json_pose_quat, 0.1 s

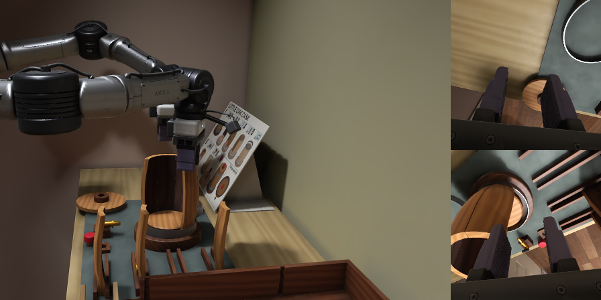R 615 -259 239, 0 0 -100, -36 -93 0, 40. L 605 121 211, 0 14 -99, 0 -99 -14, 40. Base. Camera 446 -1243 548, 24 93 -27, 97 -23 6
{"right": {"position": [0.615, -0.259, 0.239], "rotation": [0.001, -0.983, 0.182, 0.003], "gripper": 0.040}, "left": {"position": [0.605, 0.121, 0.211], "rotation": [0.068, -0.998, -0.001, -0.001], "gripper": 0.040}, "base": [0.000, 0.000, 0.000]}

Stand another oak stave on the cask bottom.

{"right": {"position": [0.643, -0.313, 0.239], "rotation": [-0.027, -0.909, 0.415, 0.015]}, "left": {"position": [0.604, 0.121, 0.211], "rotation": [0.067, -0.998, -0.001, -0.001]}}
